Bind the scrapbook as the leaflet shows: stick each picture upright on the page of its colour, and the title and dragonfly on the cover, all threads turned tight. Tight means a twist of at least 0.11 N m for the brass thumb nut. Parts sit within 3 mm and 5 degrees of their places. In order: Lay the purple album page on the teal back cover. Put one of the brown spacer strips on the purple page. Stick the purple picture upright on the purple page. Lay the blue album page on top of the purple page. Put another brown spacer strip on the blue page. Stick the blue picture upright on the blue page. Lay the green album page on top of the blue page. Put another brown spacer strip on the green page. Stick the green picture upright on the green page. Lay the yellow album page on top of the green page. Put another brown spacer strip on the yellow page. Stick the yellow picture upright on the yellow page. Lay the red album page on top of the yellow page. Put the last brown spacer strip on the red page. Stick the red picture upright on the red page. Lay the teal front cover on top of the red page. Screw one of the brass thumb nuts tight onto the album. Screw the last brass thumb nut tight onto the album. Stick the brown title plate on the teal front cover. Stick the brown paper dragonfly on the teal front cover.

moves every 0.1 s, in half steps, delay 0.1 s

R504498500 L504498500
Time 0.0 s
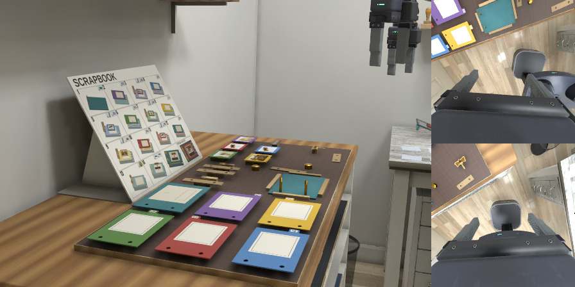C513 R633534620500600500567500574110e711474619 L589520515500600500567500574110e664469493

B501503502
B505509506
B509519513
B514529520
B518539526
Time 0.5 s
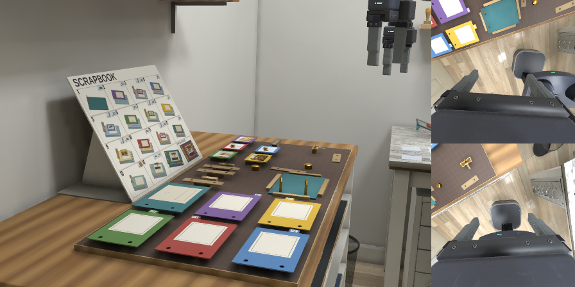C513 R624534614500600500564500577110e702474616 L584520508500600500564500576110e659469489

R498500496 B522546531
B524553535
B526558539
B528562541
B529564543
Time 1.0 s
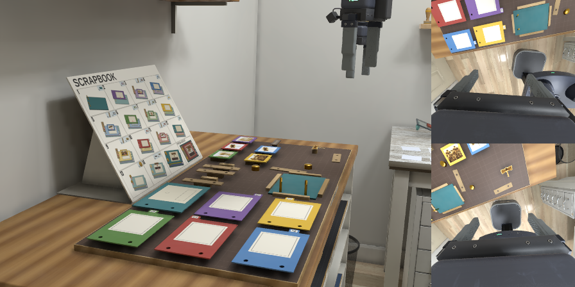C513 R588534588500600500554500584110e666474601 L562520478500600500554500584110e640469469

B530565544
B528563543
L504498501 B527561542
B526557538
B523550534
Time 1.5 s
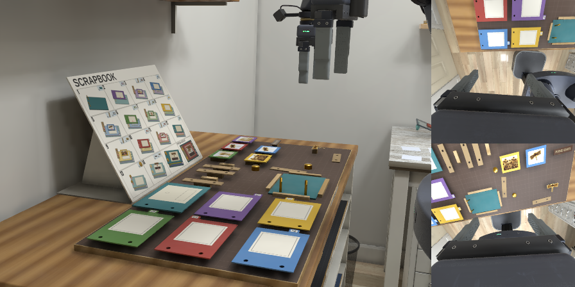C513 R552534553500600500541500591110e626474577 L543521440500600500541500591110e621469443

B520542528
B516534523
B512525517
B507515511
hold
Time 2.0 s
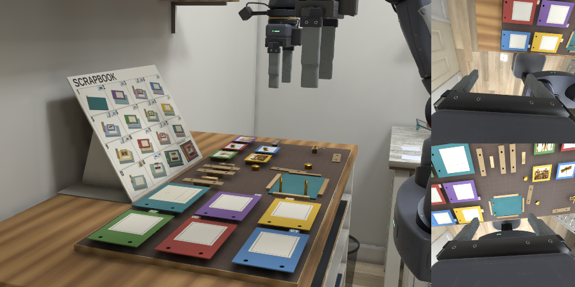C513 R535534533500600500534500594110e608474563 L535521420500600500534500594110e613469428

hold
hold
hold
hold
hold
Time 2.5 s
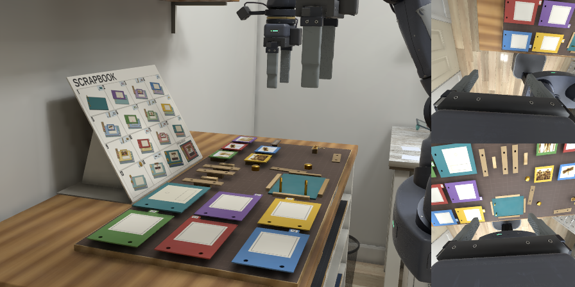C513 R535534533500600500534500594110e608474563 L535520420500600500534500594110e612469428

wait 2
E488501
E462503
E428506
E398509
E383511
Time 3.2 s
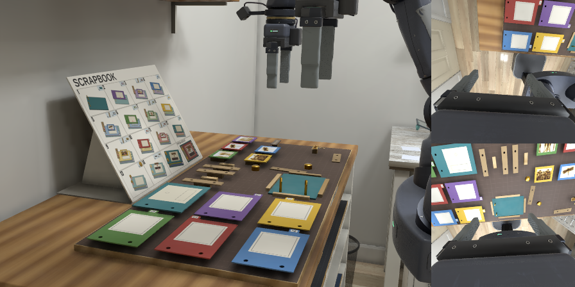C513 R536534533500600500534500594110e608474563 L535520420500600500534500594110e612469428

E386510
E409508
E443505
hold
hold
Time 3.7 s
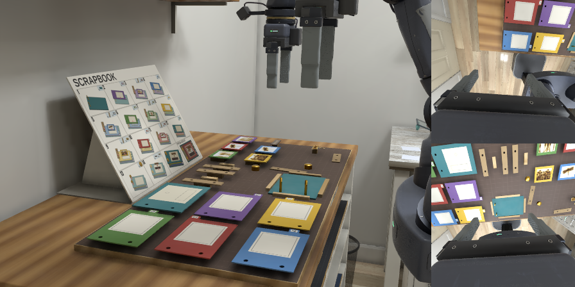C513 R536534533500600500534500594110e608474563 L535520420500600500534500594110e612469428

hold
hold
hold
hold
R500506519500500500482 L496512514500510500500
R499514539 L487528528500522500500
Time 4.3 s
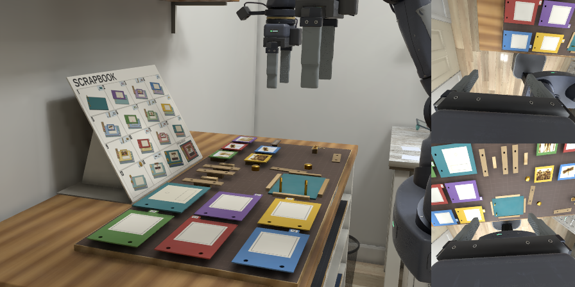C513 R535534534500600500533500594110e608474563 L535521421500600500536500593110e612469428

R494526568 L477548549500536500500
R493532587 L469562562501548502500
R492538603 L463572570501554502500
R493540605 L462576573500556500500
R493540605 L463574570500556500500
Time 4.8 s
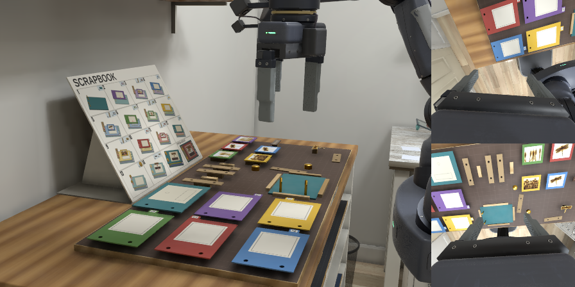C513 R533543556501600500534500594092e609475571 L526538436501600500570500571110e603470428

R492538603 L463574570501556502500
R493538600 L463574570501556502500
R492540603 L464576572501558502500
R492540603501498502500 L462574571501556502500
R491538601 L463572568501554502500
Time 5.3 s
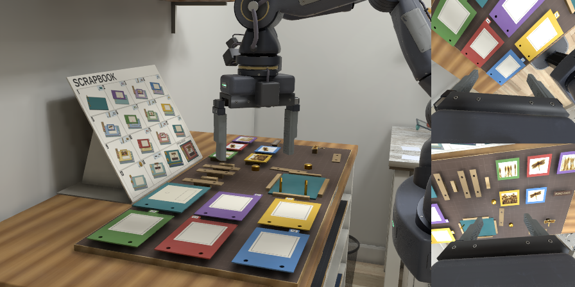C513 R530554583500600500533500594092e607479580 L516558454500600500596500527110e586472431

R492538603 L463574570500556500500
R492540603 L463576570500556500500
R491540601 L463576570501554502500
R492540603500500500500 L464572566501550502500
R493540605 L473560550501538502500
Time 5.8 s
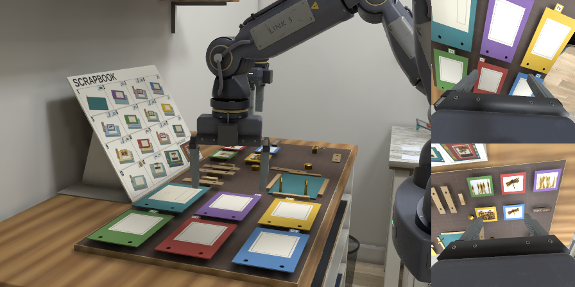C513 R527564609500600500533500595092e601487589 L506578472500600500598500479110e565480438

R492540603 L485542529501524502500
R491540601 L496522512501512502500
R491540601
R491542601
R493542589 L501498497500500500500
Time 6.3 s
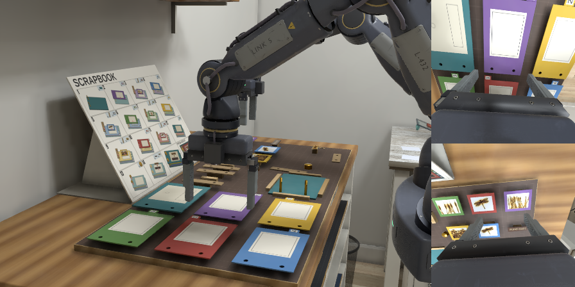C513 R525575636500600499533501595092e593503599 L503584476500600500595500468110e560483440

R495544563 L501498497
R498538530
R501522508
hold
hold
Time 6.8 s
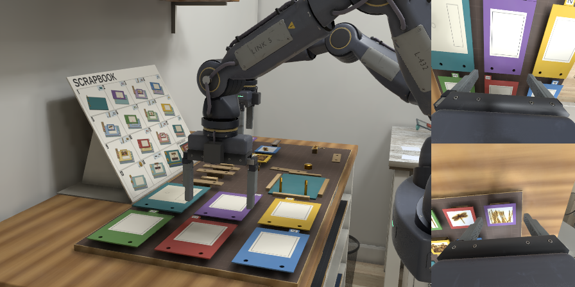C513 R524583645500600500533500595092e590512603 L503583476500600500595500468110e560483440

hold
hold
hold
R501496497
L504498499
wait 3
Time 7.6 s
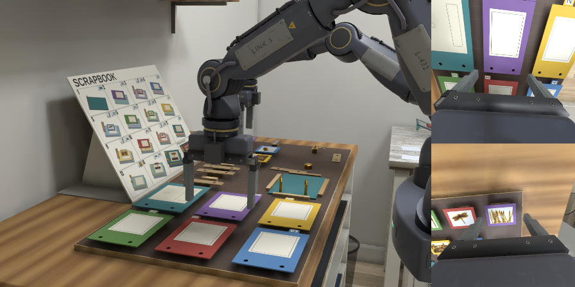C513 R524583644500600500533500595092e590512603 L504583476500600500595500468110e560483440

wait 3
L499510498
L497520497500502500500
L497528497
L499524498
R504498499 L502520499
L501510497500500500478
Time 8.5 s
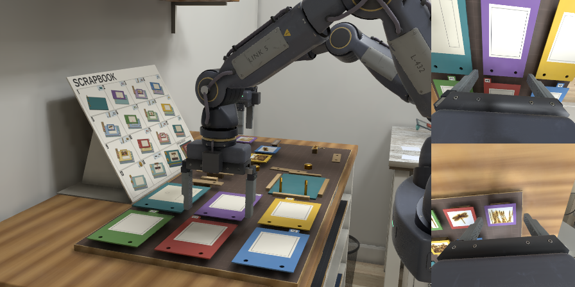C513 R524583644500600500533500595092e590511603 L503589476500600500594500467110e557485441

L501504497
L502502499
L502502499
hold
hold
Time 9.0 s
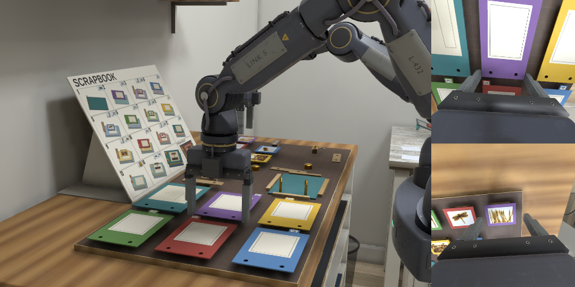C513 R524583644500600500533500595092e590511603 L503590476500600500594500467094e556486441

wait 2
L502480499501500502490
L505460502
L525442523
L548444545
L565460564
